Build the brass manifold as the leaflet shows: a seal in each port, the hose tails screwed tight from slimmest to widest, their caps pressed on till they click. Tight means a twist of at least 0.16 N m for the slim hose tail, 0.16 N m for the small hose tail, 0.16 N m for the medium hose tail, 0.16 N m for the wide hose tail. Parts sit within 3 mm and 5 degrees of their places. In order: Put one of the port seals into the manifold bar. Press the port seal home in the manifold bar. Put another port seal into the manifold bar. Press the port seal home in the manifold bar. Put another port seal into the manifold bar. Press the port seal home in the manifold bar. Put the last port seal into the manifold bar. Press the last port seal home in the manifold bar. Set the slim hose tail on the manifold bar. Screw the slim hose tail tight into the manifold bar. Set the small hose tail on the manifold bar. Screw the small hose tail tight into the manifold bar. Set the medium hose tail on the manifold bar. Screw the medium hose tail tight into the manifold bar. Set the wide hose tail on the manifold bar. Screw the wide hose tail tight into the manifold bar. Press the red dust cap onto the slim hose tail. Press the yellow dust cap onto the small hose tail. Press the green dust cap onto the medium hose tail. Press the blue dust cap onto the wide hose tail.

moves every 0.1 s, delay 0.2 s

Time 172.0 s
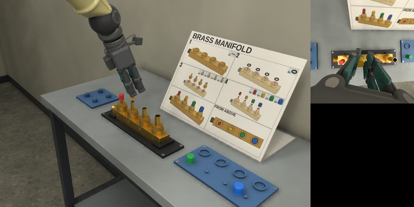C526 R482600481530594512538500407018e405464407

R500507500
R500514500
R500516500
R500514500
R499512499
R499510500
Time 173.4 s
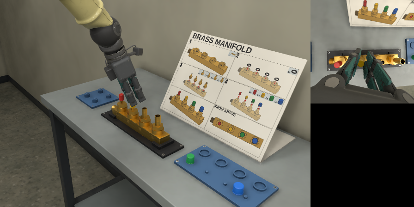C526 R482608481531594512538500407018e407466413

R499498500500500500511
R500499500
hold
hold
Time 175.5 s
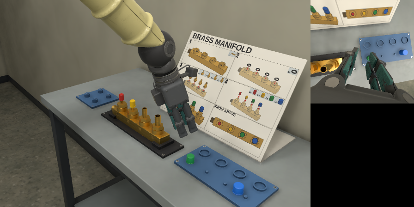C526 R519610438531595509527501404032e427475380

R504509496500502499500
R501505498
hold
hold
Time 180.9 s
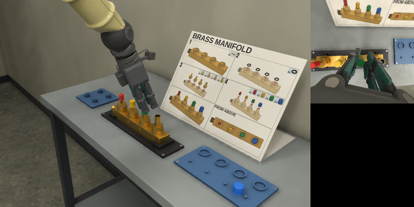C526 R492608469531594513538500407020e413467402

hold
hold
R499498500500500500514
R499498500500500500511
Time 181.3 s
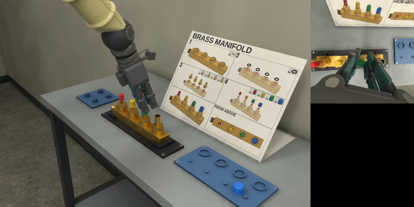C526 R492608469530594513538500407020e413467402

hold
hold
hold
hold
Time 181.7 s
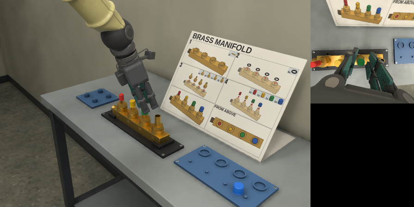C526 R491607469530594513538500407032e413467402

R499500500
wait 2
R504491495500500500503
R510484488500501500500
R520485476500503500500
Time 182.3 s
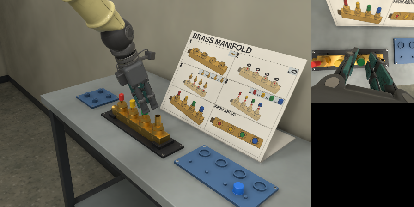C526 R491607469530594513538500407032e413467402

R529492466500504500500
R534499461500505500500e514507473
R535502460500505500500e516508476
R534504460499505500500e515509481
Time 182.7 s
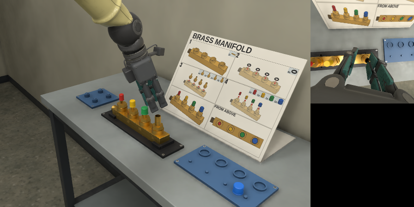C526 R500602460531594512535501406035e414467392

R533506461499506499500e515509484
R533508461499506499500e516510485
R535509460500505499500
R534510461500505499500
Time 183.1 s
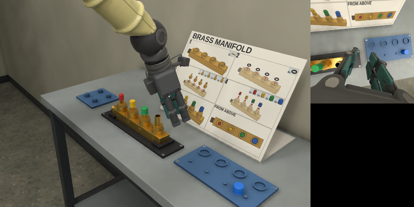C526 R515604443531595509527500404035e422471382

R534510461500506499500
R533509461499506499500
R533509461499506499500e517515486
R532509462500506499500
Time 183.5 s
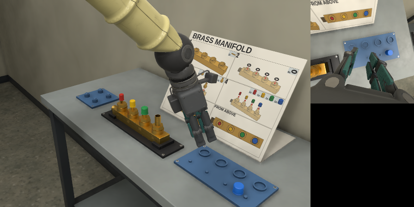C526 R530608425532594507519501402035e430477374

R530510464500505499500
R525511470500505499500
R519511479499505499500
R512509487499504499500
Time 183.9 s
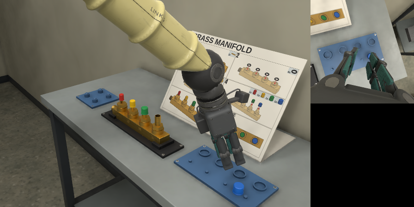C526 R544612408533594504511501401035e437484367

R505508495500502499500
R501504499500501499500
hold
hold
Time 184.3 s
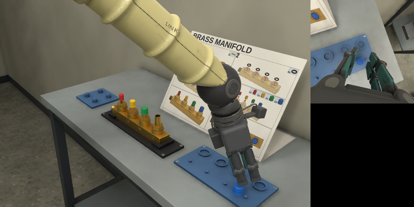C526 R550617402534594502506500400035e441488367

R499499500
hold
hold
hold
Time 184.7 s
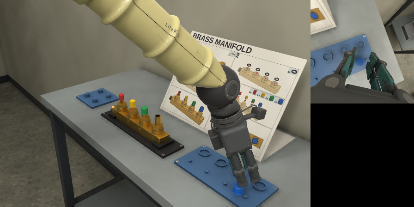C526 R550617402534594502506500400035e442487367

hold
R499506501
R499513501
R499516500
R499514500
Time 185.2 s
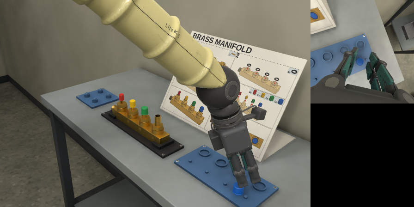C526 R550618402535594502506500400035e442488368

R499507500
hold
hold
R499500500500500500481
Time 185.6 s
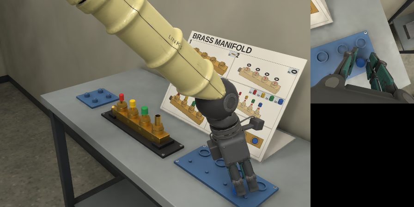C526 R550624402534594502505500400035e444490370

hold
hold
hold
hold
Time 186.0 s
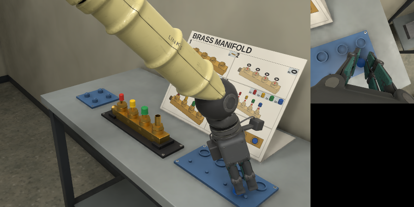C526 R550624402534594502505500400023e445490370

hold
R495491505500500500490e495495499
R490483511e489490501
R481479522500499500500e484484509
R473480532500497500500e481482515
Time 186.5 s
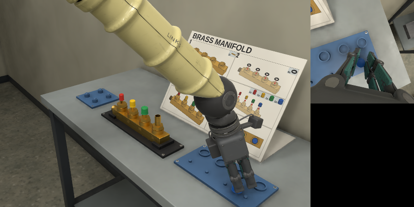C526 R549622403534594502505500400023e444489369

R469483537499495500500e480482516
R468486537500494500500e481484513
R468486538501494501500e482485511
R468486538500493501500e482486511
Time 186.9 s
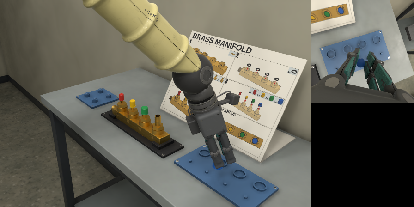C526 R537614417535594503511499401023e436481375

R468486538500493501500e482487510
R467486538500493500500e482488510
R468487538500494500500
R469487537501494501500
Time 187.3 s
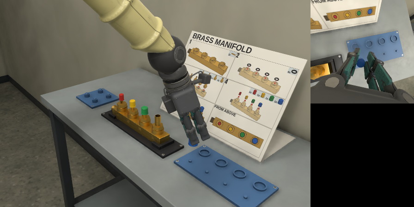C526 R523608433534594507520500402023e427475381

R470487536501493501500
R471488533501493500500
R475490528500494500500
R481492523500494500500
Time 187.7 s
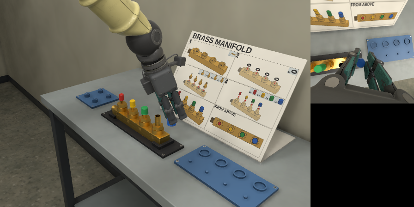C526 R510603448533594510530500405023e419469387

R488494515500495500500e498499495
R492496509501497500500e500501494
R496498504e501501496
Re501501499
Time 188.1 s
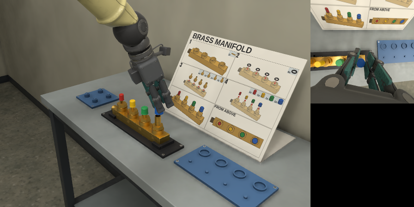C526 R502600457533594512537499407023e415467389

R500500501
hold
hold
hold
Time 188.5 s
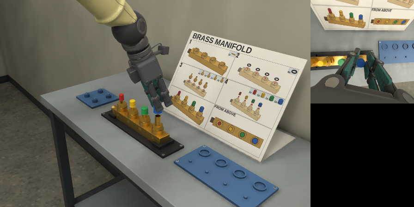C526 R502600458532594513537500407023e415467388

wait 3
R499507501
R499514500
R500516500
R499513500
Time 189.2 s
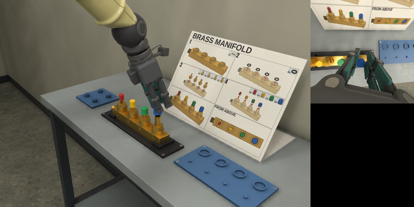C526 R502602458532594513537500407023e415467389

R499511500
R499510500500499500500
R499506500
hold
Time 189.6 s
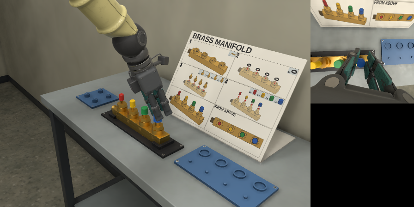C526 R502607458533594513537500407023e417469393

hold
R499502500
R499499500
R499498500
hold
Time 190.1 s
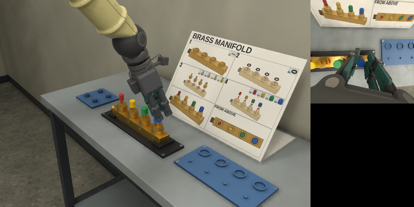C526 R502607458533594514538500408023e418469393

hold
R499498500499500500514
R499498500499500500512
R499499500500500500500
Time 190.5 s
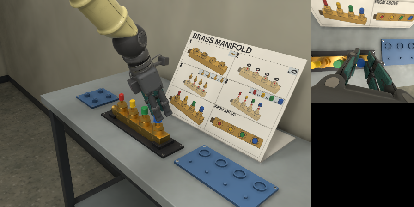C526 R502607458532594514538500408023e418469392

hold
R500500500
hold
hold
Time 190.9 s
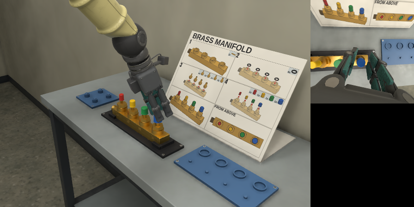C526 R501607458532594513538500408035e418469392

R500488500500500500515
R501476498
R507470490
R515471480
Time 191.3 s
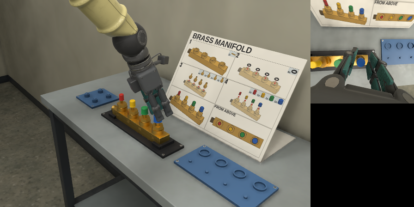C526 R502605458532594513538500408039e417468391

R524480471
R529489465e510509465
R526494469e511510471
R521496474e508508478
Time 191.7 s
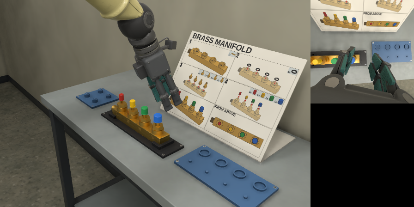C526 R508594450532594514538500408050e415468378

R513497484e505505488
R508498490e503503494
R504499495e501501498
Re500500501
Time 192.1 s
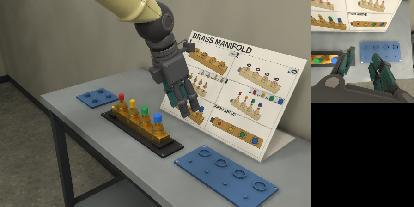C526 R517592439532594514538501408050e419472367

hold
hold
hold
hold
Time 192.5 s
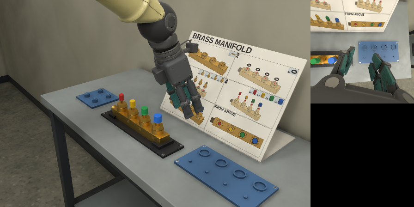C526 R518592437532594514538501408050e419472366

hold
hold
hold
hold
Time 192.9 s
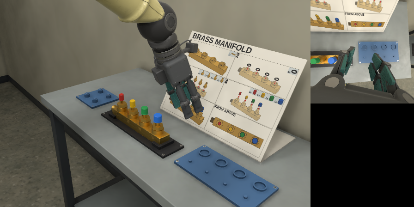C526 R518592437532594514538500408050e419472367

hold
hold
hold
hold
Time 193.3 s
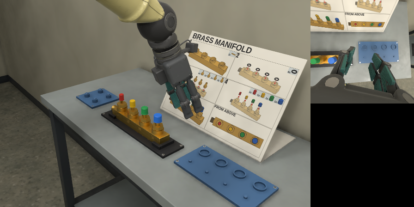C526 R518592437532594514538500408050e419472367

done
